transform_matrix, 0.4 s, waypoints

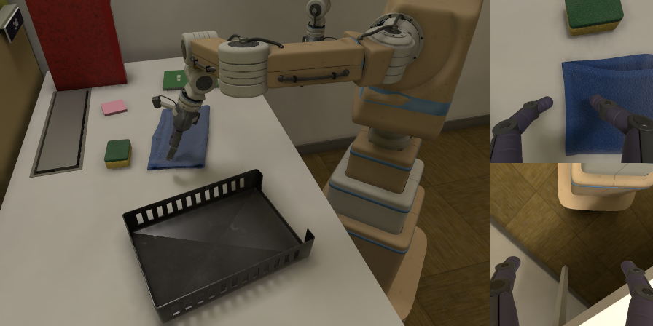R 336 -154 73, 0 0 -100, 0 100 0, 126, tips 0 -74 146, 0 74 147. L 497 441 65, 35 22 -91, 53 -85 0, 47, tips 0 32 146, 0 -32 147. Camera -76 1031 672, 39 -67 -64, -86 -50 0
right matrix: -1.000 -0.001 -0.003 0.336 -0.001 1.000 -0.002 -0.154 0.003 -0.002 -1.000 0.073; gripper: 0.126; thumb: 0.000 -0.074 0.146; index: 0.000 0.074 0.147
left matrix: 0.772 0.533 0.346 0.497 0.487 -0.846 0.216 0.441 0.408 0.002 -0.913 0.065; gripper: 0.047; thumb: 0.000 0.032 0.146; index: 0.000 -0.032 0.147

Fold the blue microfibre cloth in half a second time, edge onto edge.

right matrix: -1.000 -0.001 -0.001 0.335 -0.001 1.000 -0.001 -0.154 0.001 -0.001 -1.000 0.073
left matrix: 0.716 0.538 0.444 0.501 0.457 -0.843 0.284 0.436 0.527 -0.001 -0.850 0.017; gripper: 0.048; thumb: 0.000 0.033 0.146
